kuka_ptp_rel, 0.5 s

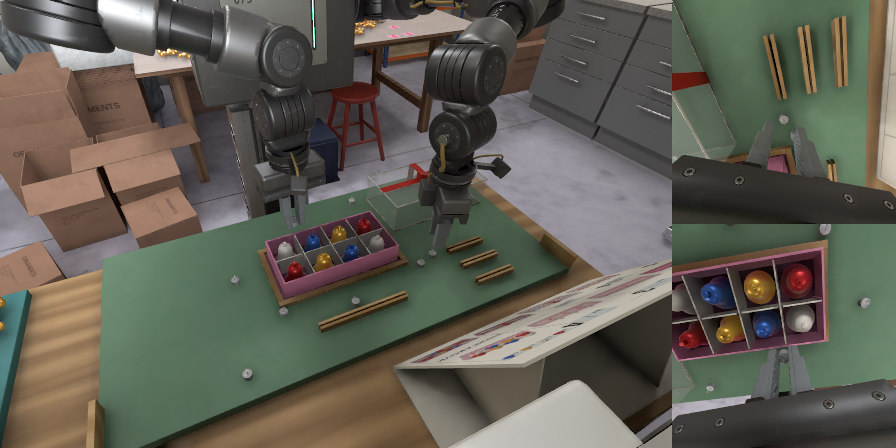R joints 106 11 -111 113 -67 8 4, 447 -82 95, -1 0 -100, 11 -99 0, 13. L joints 101 16 -114 87 -70 12 48, 566 152 75, 0 0 -100, 92 -40 0, 26. Torso joints 688. Base. Camera 963 -211 540, -70 29 -66, 38 93 0

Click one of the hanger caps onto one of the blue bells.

R: PTP_REL {A1 -0.42, A2 -3.01, A3 -0.17, A4 -6.55, A5 -0.33, A6 1.69, A7 -3.18}
R: GRIP(0.0)
L: PTP_REL {A1 0.01, A2 0.05, A3 0.01, A4 0.08, A5 0.01, A6 -0.04, A7 0.03}
